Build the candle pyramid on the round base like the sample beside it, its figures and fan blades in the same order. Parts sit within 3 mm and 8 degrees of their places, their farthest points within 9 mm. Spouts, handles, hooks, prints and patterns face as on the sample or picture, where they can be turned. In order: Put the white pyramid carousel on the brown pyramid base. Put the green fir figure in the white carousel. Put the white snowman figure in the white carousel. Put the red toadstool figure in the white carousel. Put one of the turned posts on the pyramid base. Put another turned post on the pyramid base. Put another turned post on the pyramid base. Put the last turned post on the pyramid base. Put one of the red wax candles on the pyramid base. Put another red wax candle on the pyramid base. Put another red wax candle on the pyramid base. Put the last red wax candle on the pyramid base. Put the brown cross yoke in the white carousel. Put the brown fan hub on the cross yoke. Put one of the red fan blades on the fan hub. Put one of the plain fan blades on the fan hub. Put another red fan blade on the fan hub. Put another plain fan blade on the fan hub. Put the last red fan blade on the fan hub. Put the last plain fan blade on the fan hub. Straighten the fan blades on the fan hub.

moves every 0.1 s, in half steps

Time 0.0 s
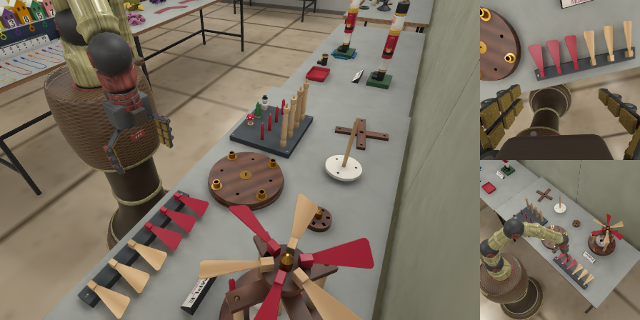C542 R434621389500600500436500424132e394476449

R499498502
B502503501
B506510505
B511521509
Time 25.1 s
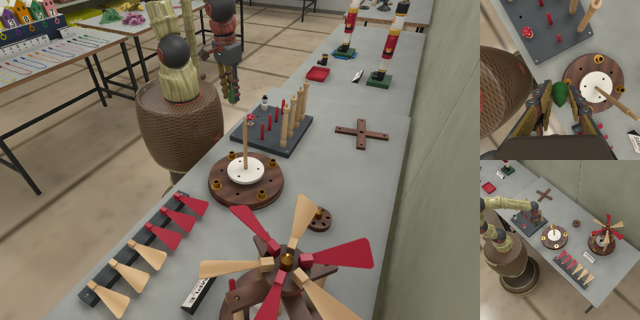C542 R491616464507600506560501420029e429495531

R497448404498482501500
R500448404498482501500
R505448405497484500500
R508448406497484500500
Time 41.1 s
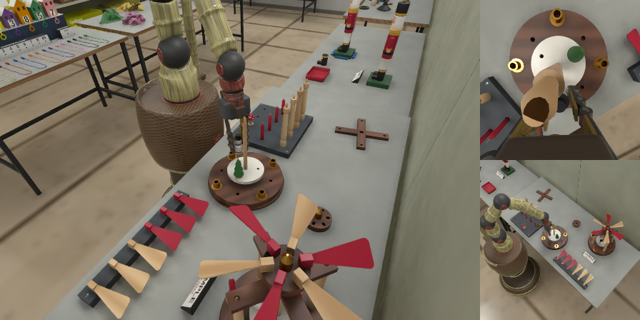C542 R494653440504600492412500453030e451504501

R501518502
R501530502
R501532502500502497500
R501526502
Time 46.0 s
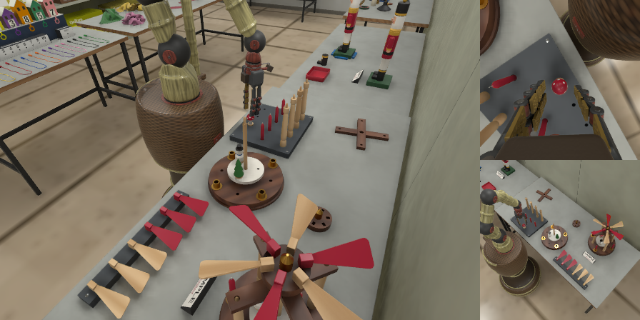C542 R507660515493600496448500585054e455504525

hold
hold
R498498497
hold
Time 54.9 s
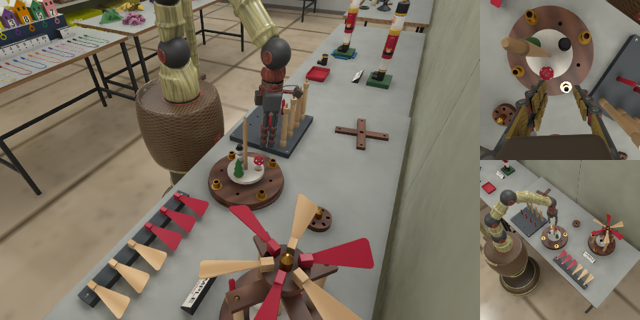C542 R519640439494600499492500600048e464508496

R542446578502480496500
R545450579502480496500
R545450579502480496500
R544452580503478498500
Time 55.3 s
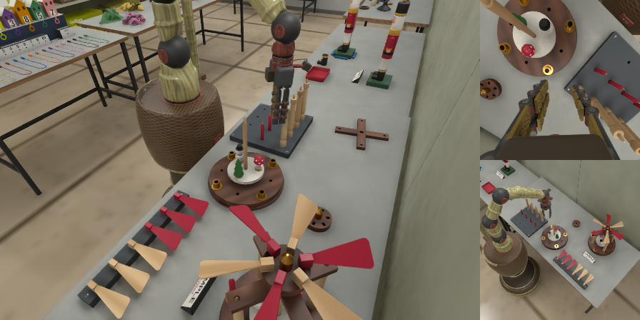C542 R529630456496600499477500597043e461503507

R545454582504478495500
R546462580504478495500
R541482570504478495500
R531502554503482498500
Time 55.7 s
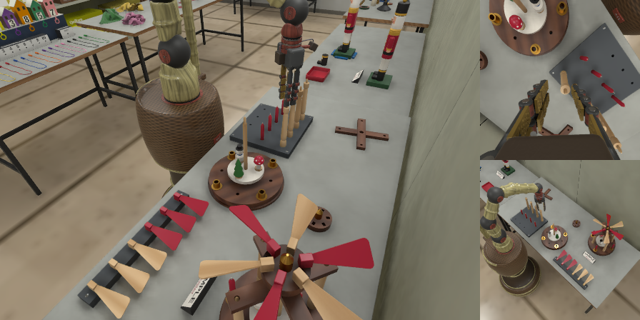C542 R538624473499600499461500592043e459500514

R515508529503490498500
R503502508
hold
hold
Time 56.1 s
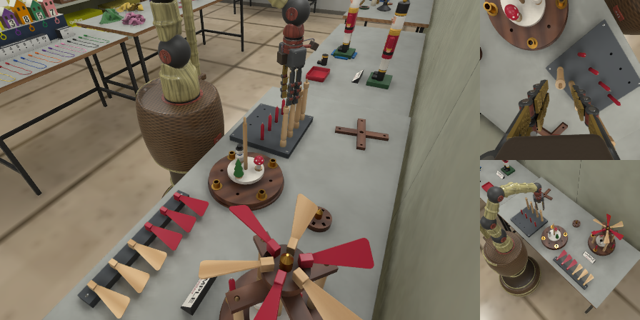C542 R540625475500600500459500591043e460501514

hold
hold
R497528500
R496558501
R494582499
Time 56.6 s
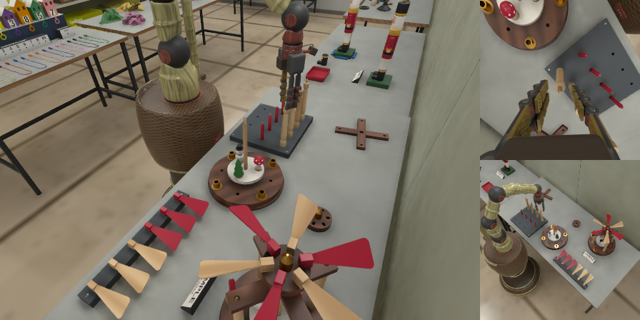C542 R540631475500600500459500591043e463502513

R494592499500498500500
R496598501
R496594501
R496584501
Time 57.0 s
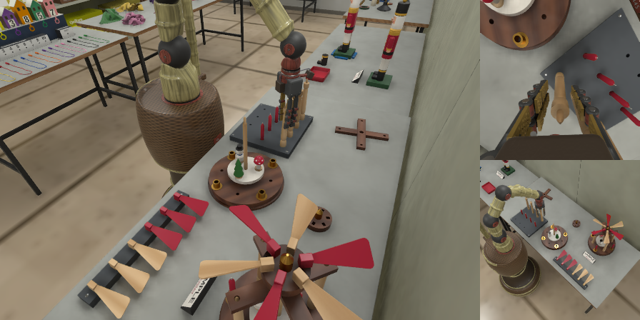C542 R540652475499600501458499591043e473509508

R497568500
R497536500
R497508500
hold
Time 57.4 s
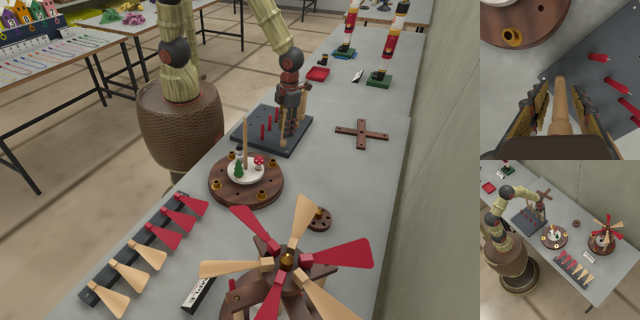C542 R540661475500600500458500591043e478513505

R496504501500500500460
R497504500500500500460
R496504501500500500460
hold
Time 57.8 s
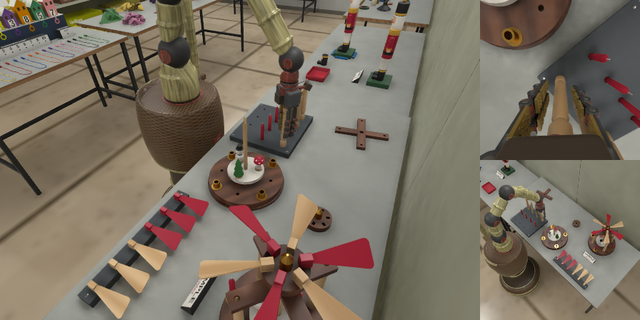C542 R540661475500600500458500591042e478513505

R494504499500500500460
R494504499500500500464
hold
hold
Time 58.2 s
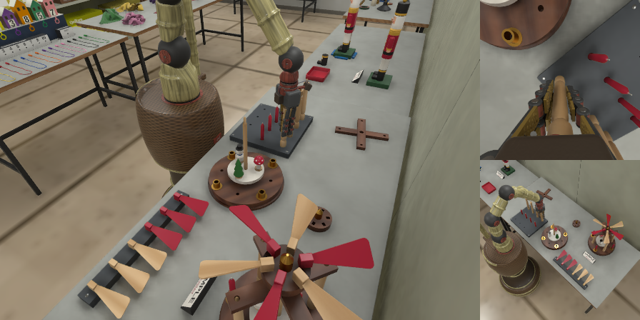C542 R540661475500600500458500591022e478513505

hold
hold
hold
hold
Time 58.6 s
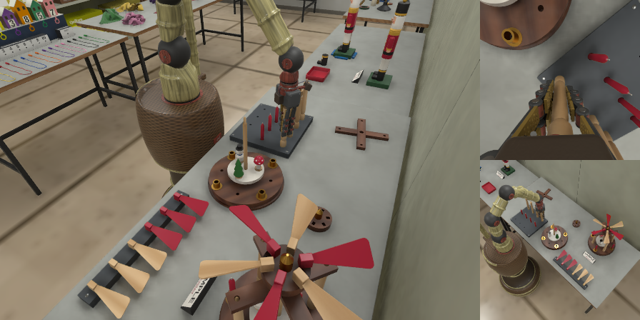C542 R540661475500600500458500591022e478513505

hold
hold
R496492501
R496480501
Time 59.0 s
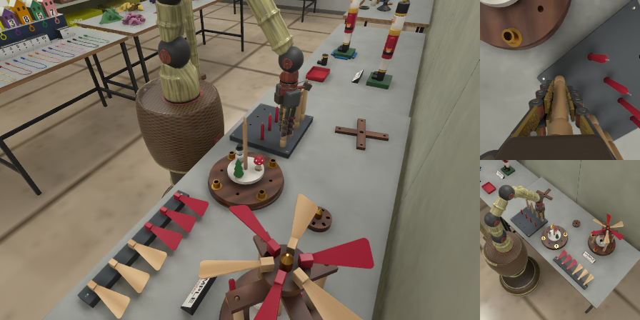C542 R540661475500600500458500591021e477513505

R497466500500500500500
R496456498
R497434487
R501418469
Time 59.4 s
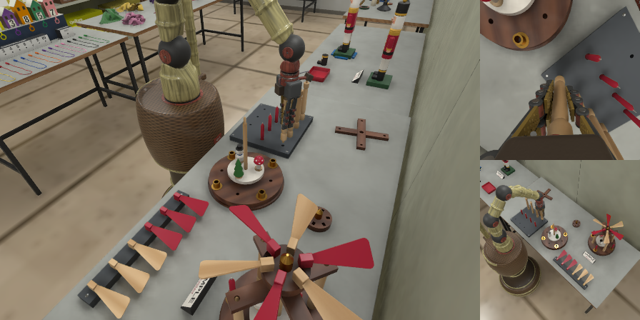C542 R540650473500600500458500591021e472509508

R504432436
R508460408501498502500
R510482391
R509492387498496501500
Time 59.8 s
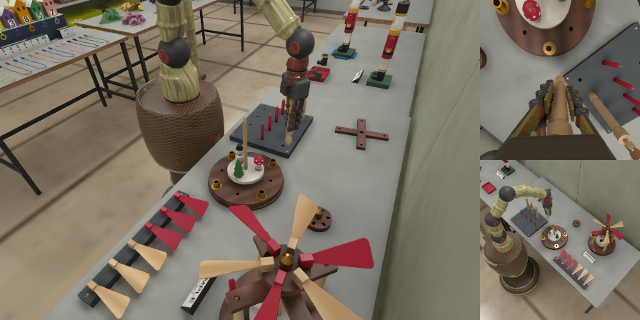C542 R542642454499600502457498590021e472509501

R500494389497496500500
R493492392
R475492395496498498500
R458492399497496500500
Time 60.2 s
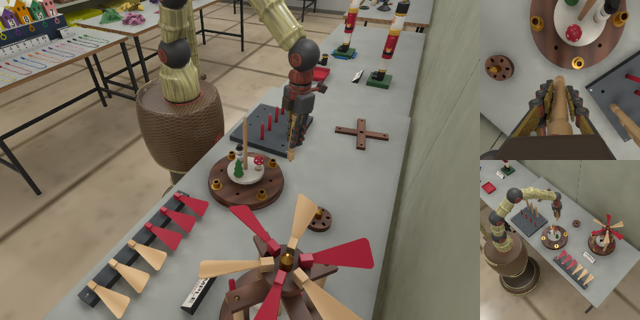C542 R539642430500600501455499589021e475513490

R438492412
R420492428497498500500
R406492446497496500500
R397492461
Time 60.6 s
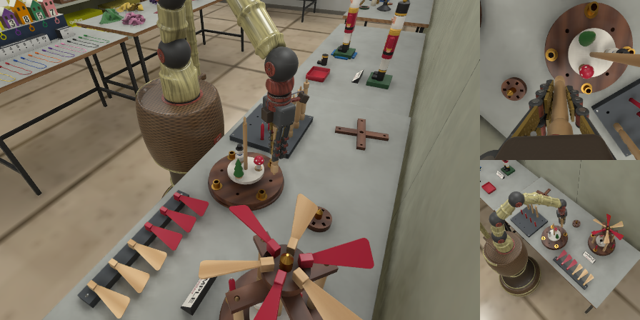C542 R522641415501600501453500588021e468513484

R393494469
R394496473500498503500
R398510475500496503500
R406528479
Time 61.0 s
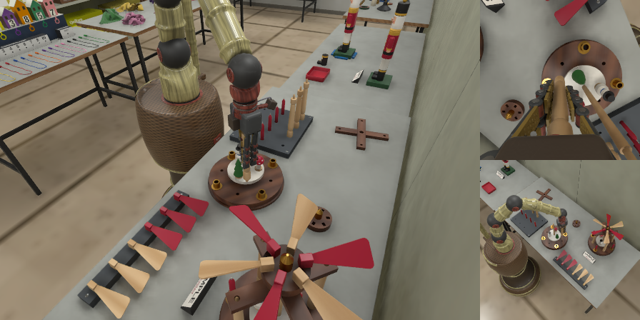C542 R499642409501600501451500587021e458510482

R437550487
R469560496
R491542502498498501500
hold
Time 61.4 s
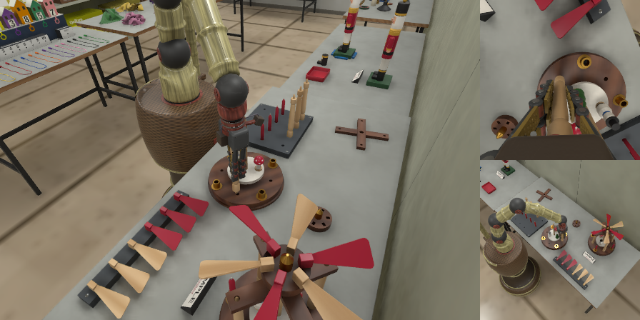C542 R493653407500600501451499587021e457514477

hold
R498494504
hold
hold
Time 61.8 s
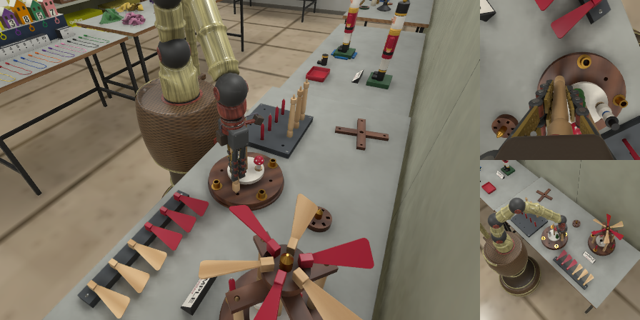C542 R493652407500600500451500587021e457514478

R500496503
hold
hold
hold
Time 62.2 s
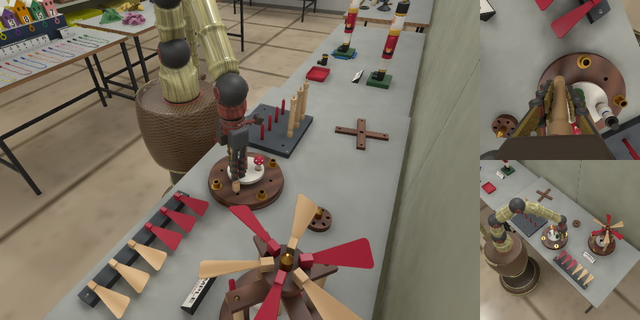C542 R493652407500600500451500587021e457514478

R504504505
R506514505
R505518504
R501516502
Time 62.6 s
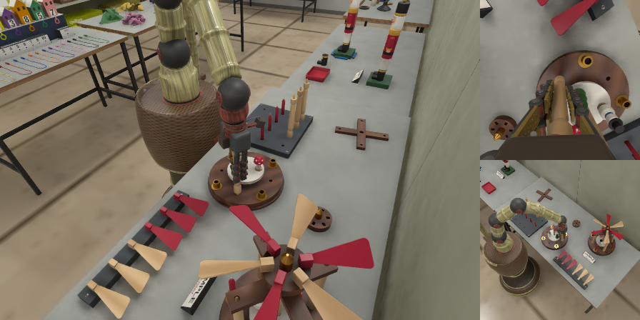C542 R494656408500600501450499587021e458515476

R498516501
R498520504502500499500
R496534505
R496546508503500500500
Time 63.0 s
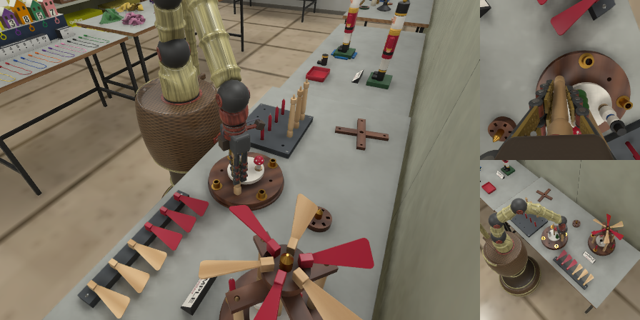C542 R494657407500600501451499587021e459516475

R494554512
R494560515504500502514
R494550515
R499498498500500500500
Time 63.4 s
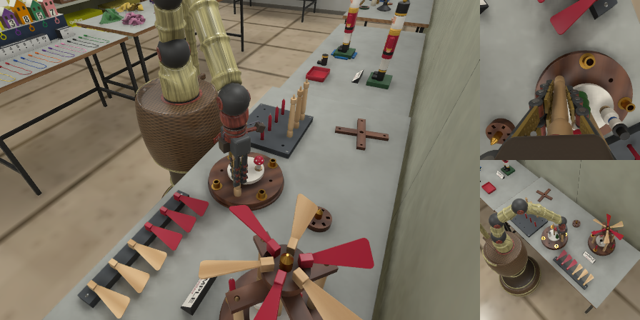C542 R494659408500600501450499587021e459517474

hold
hold
R497500502500500500497
hold
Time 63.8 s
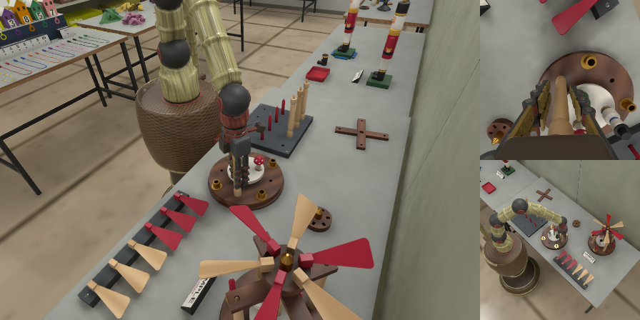C542 R494659407500600501450499587036e459517474

hold
hold
hold
hold
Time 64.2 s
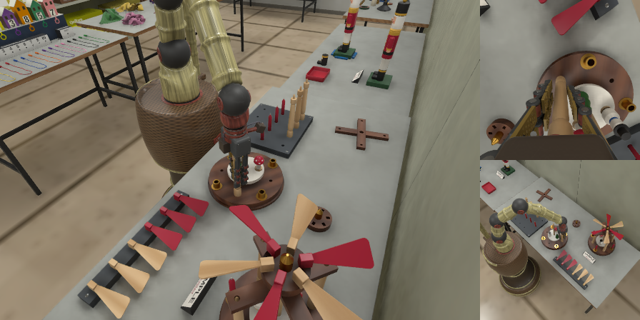C542 R494659407499600501450499587025e459517474

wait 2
R498506504500500500513
R496512508
R493518510
R491524512503500500500
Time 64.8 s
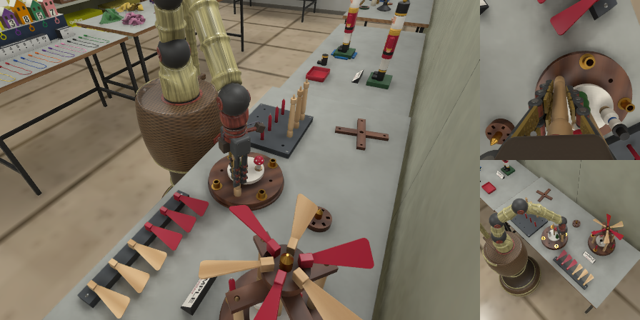C542 R493659407499600501450499587024e459517474

R489530516
R489536516
hold
R491538514
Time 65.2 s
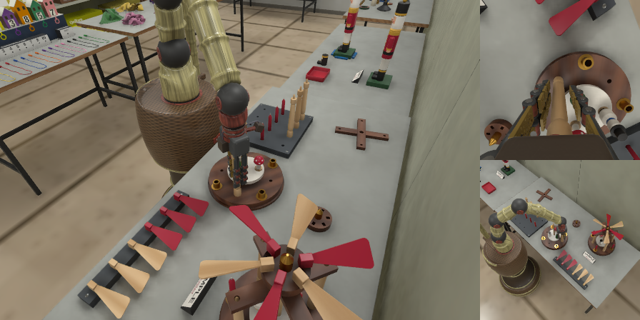C542 R493659408499600501450499587036e459517474

hold
hold
R496538511
R496538508
hold
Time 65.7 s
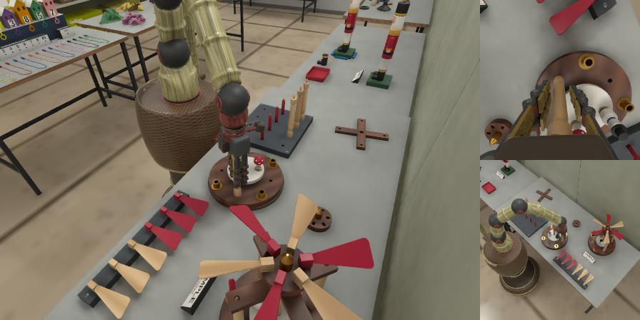C542 R493659408500600501450499587036e459518474

hold
hold
R493518508503500500500
R495500504500500500500
R497480502
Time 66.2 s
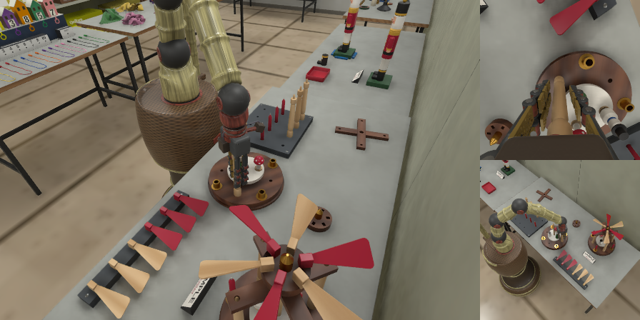C542 R493659408499600501450499587036e459517474

R496456505
R496420505
R498396504
R498386501500498500500
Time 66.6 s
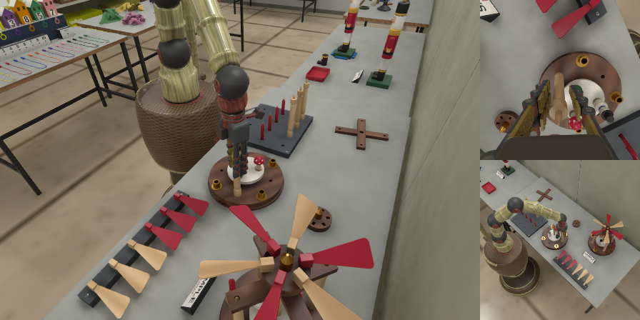C542 R493644408500600500450500587036e455511482

R500386503500496500500
R501386502
R501386502500496500500
R506388511
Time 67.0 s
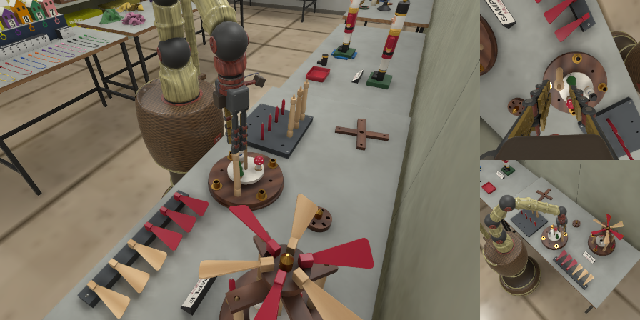C542 R493620408500600500448500585036e450503491

R513394523503496500500
R530412545503496500500
R545438569501494502508
R554472587500494500500
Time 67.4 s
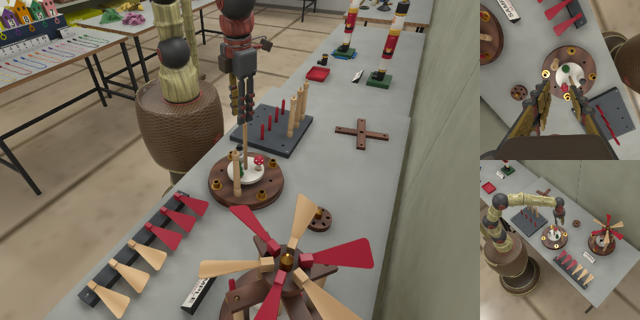C542 R499602417500600501445499584036e448498501

R558498592500496500500
R558514592502496499500
R559520591502494499500
R558522592502494499500
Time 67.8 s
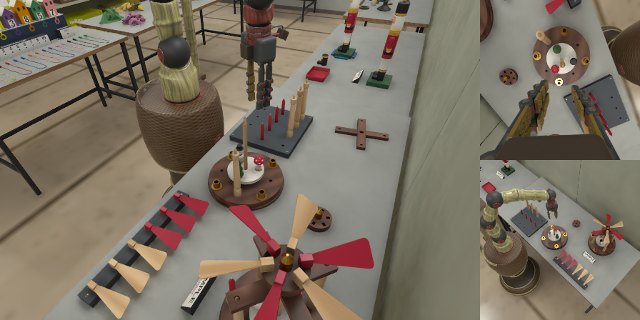C542 R512604436499600500442500581044e448497510

R558524592502496499500
R558522592502496499500
R559522591502496499500
R558524592502496499500
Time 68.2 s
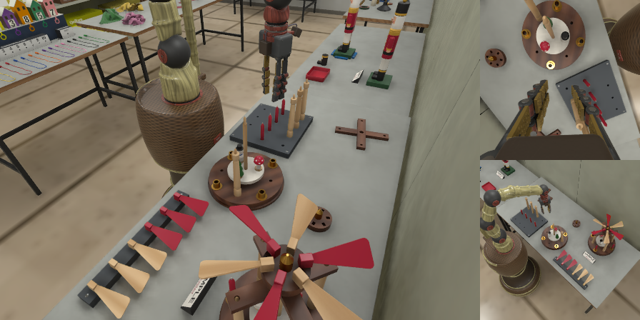C542 R525609456499600500439500580044e449497514

R558524592502494499500
R558522589
R558524589503496498500
R558528589503494498500
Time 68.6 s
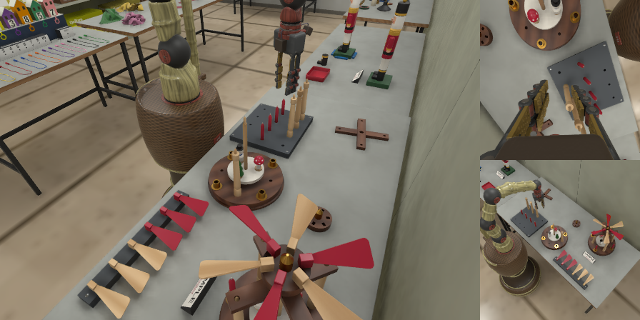C542 R536614473499600500437499578044e454498517

R554534584
R542544568502496499500
R531548550
R515530526502498496500
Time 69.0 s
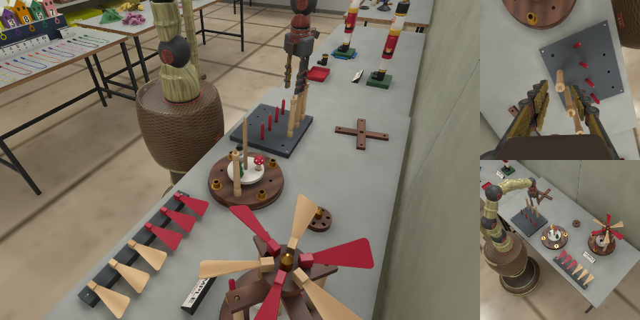C542 R548623491498600500434499575044e462501518

hold
R496498498
hold
hold
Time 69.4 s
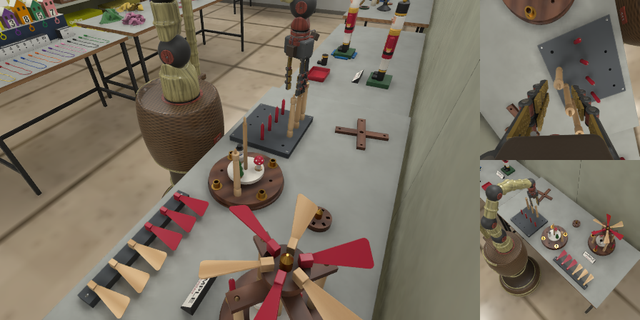C542 R548625492500600501434500575044e462501518

hold
R496498498
hold
R496496498500500500500
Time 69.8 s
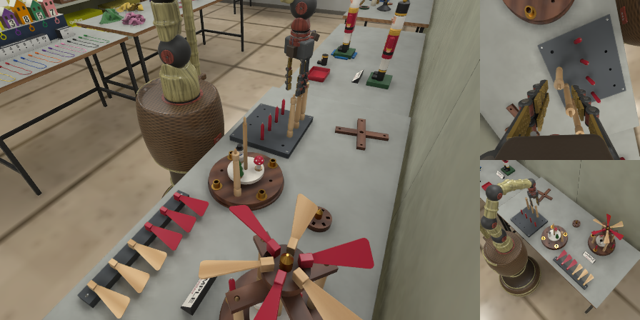C542 R548625491500600501434500575044e462501518

hold
hold
hold
R499526498
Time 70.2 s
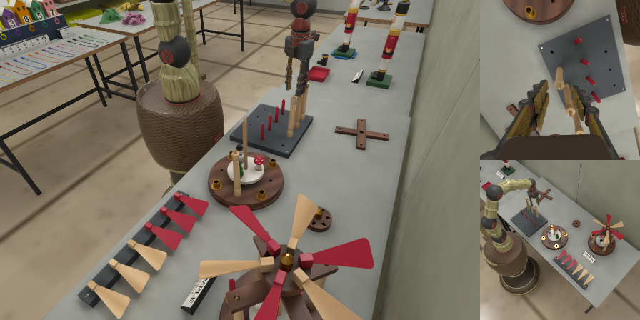C542 R548625491500600501434500575044e463501518

R499558498
R498582497
R499590498
R497596500
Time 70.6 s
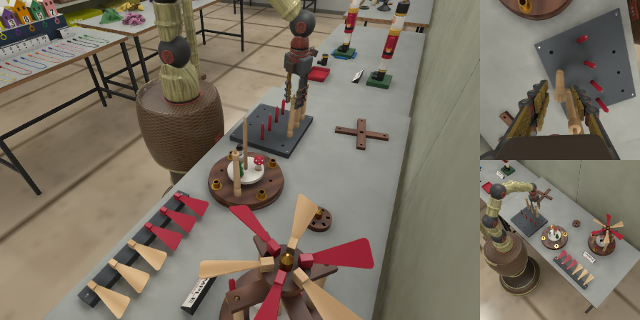C542 R549639491499600501434499575044e471506515

R496594501
R497582500
R497566500
R497536500
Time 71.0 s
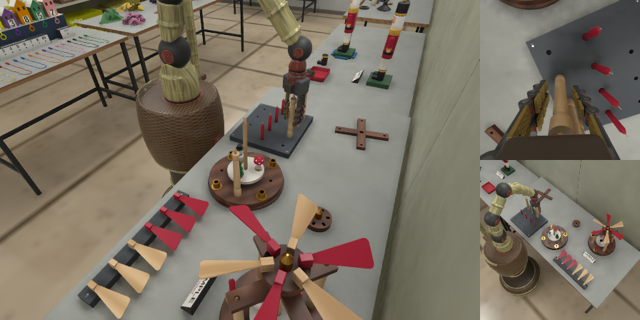C542 R549660491499600501434499575044e481513512

hold
hold
R494500499500500500460
R497500500500500500460
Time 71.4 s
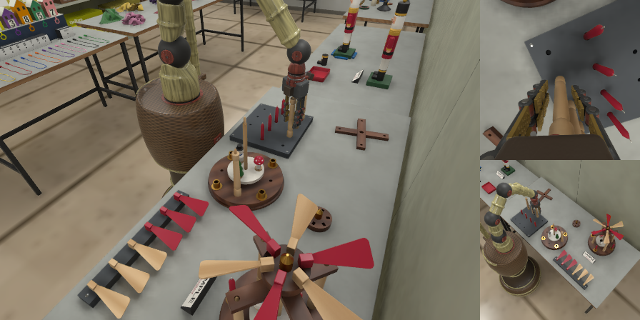C542 R549661491500600500434500575044e482514512

R497500500500500500460
hold
hold
R494500499500500500460
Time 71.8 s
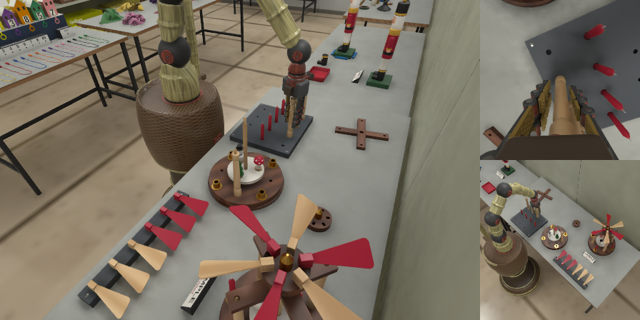C542 R549661491500600500434500575031e482514512

hold
hold
hold
hold
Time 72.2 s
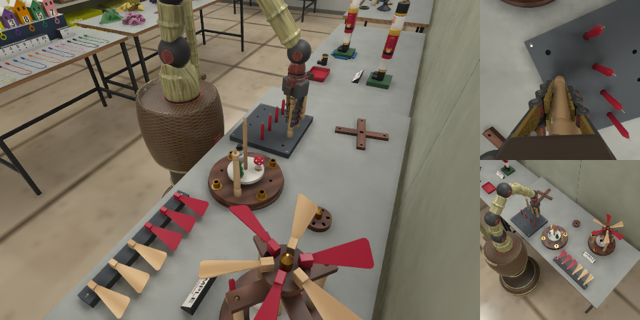C542 R549661491500600501434499575022e482514512

hold
hold
hold
hold
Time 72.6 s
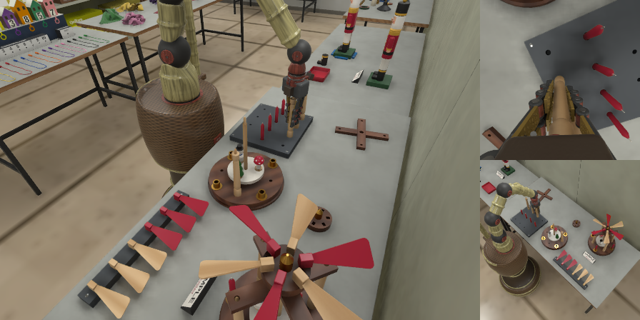C542 R549661491500600501434499575022e482514512

R497490500
R497476500
R497464500
R494458495
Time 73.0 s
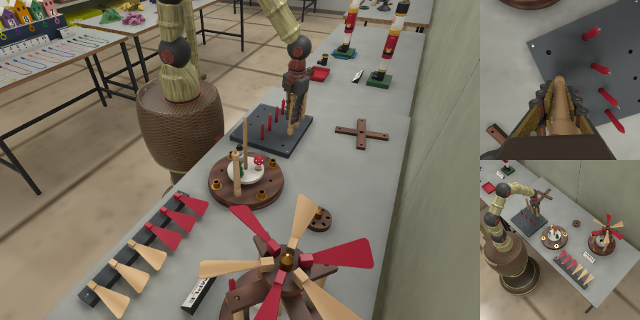C542 R548657491500600500434500575021e480512513

R477446483500498500500
R454434467
R435434451500496500500
R425444442
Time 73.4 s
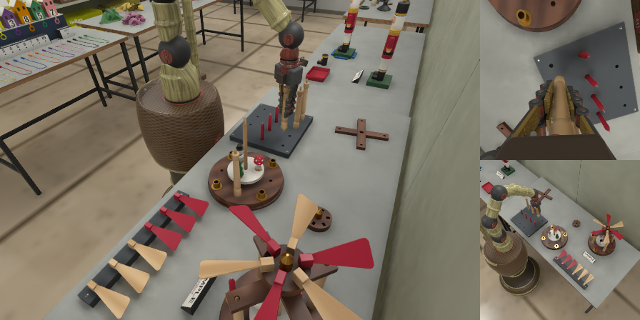C542 R538644483501600501432500573021e468505513

R421454440500496503500
R420458438500496503500
R417460438500496503500
R417458438498496501500
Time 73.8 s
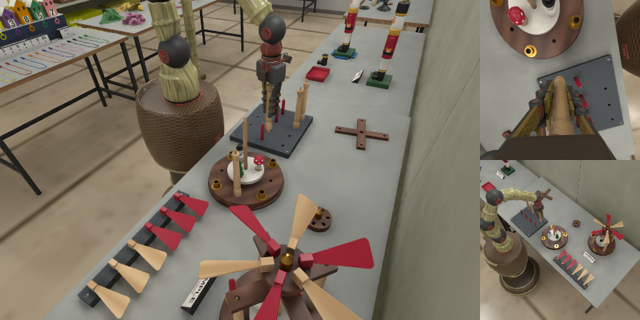C542 R521636470501600501430500572021e454501514

R417458438497496502500
R417460438498496504500
R417460438500496503500
R419460436498496501500
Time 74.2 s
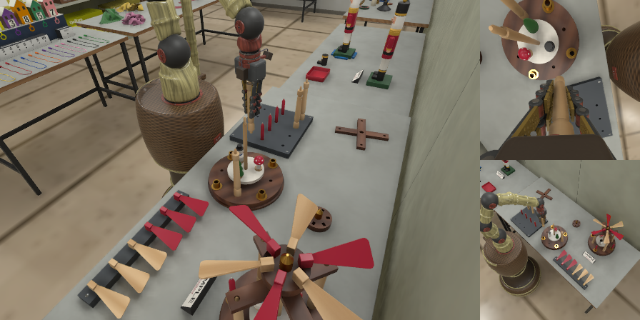C542 R504627457501600501428500570021e444498516

R419460436500496503500
R417464438500496503500
R416478436500494503500
R417500438497494502500
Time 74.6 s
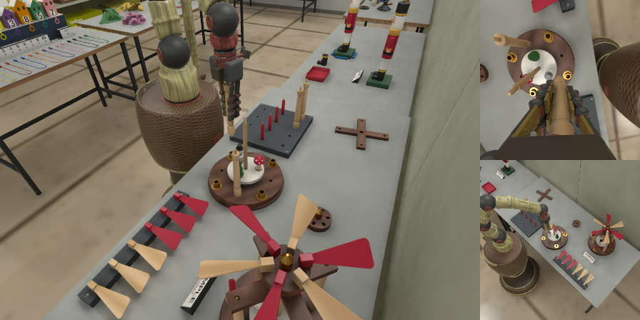C542 R487622443501600501426500567021e439497518

R434540450497496502500
R453576465500496503500
R475598481500496503500
R490602493498496501500
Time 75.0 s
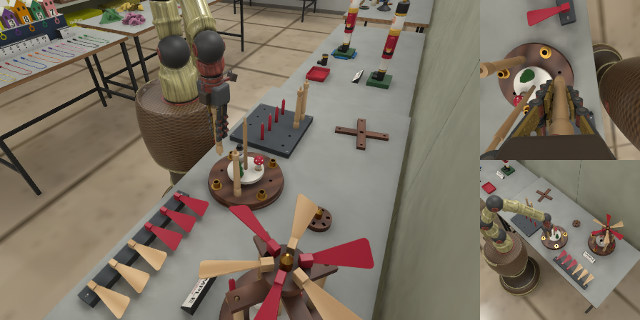C542 R478639436500600502424499565021e442500507

R496594501
R498576504497498500500
R500544503
hold
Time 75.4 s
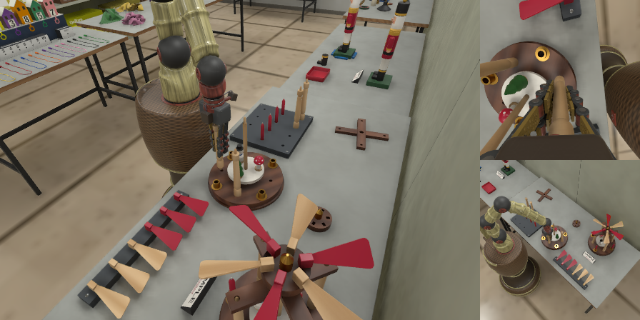C542 R478652436500600501423500564021e446505498

hold
hold
hold
hold
